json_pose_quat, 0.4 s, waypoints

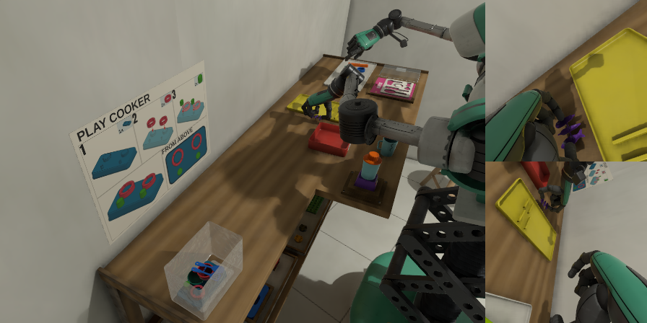R 591 -501 146, 57 0 -82, 20 97 13, 40, tips 15 9 115, 15 84 116, 7 44 74, -10 41 66, -22 39 60. L 579 -156 17, -1 0 -100, -99 -17 1, 22, tips 17 -21 107, 17 -71 107, 6 -44 64, -10 -42 57, -22 -42 52. Base. Camera 171 929 650, 46 -66 -60, -83 -57 0
{"right": {"position": [0.591, -0.501, 0.146], "rotation": [0.295, 0.114, 0.948, 0.035], "gripper": 0.040, "thumb": [0.015, 0.009, 0.115], "index": [0.015, 0.084, 0.116], "middle": [0.007, 0.044, 0.074], "ring": [-0.010, 0.041, 0.066], "little": [-0.022, 0.039, 0.060]}, "left": {"position": [0.579, -0.156, 0.017], "rotation": [0.004, 0.765, -0.643, -0.003], "gripper": 0.022, "thumb": [0.017, -0.021, 0.107], "index": [0.017, -0.071, 0.107], "middle": [0.006, -0.044, 0.064], "ring": [-0.010, -0.042, 0.057], "little": [-0.022, -0.042, 0.052]}, "base": [0.000, 0.000, 0.000]}

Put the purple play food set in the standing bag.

{"right": {"little": [-0.021, 0.039, 0.060]}, "left": {"position": [0.587, -0.130, 0.074], "rotation": [-0.003, 0.774, -0.633, 0.020], "gripper": 0.007, "thumb": [0.017, -0.025, 0.105], "index": [0.018, -0.067, 0.106], "middle": [0.006, -0.045, 0.064], "ring": [-0.011, -0.043, 0.057], "little": [-0.022, -0.041, 0.052]}}
